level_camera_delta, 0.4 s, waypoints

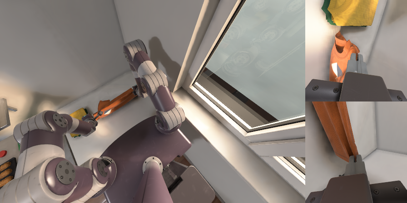R -149 733 479, -44 70 56, -44 -71 55, 4. L -458 733 238, -44 71 55, -43 -70 56, 4. Base. Camera 890, 0 90 45, 100 0 0

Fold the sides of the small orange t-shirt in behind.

R525541468496500496496 L525542469496500496501 B500500500
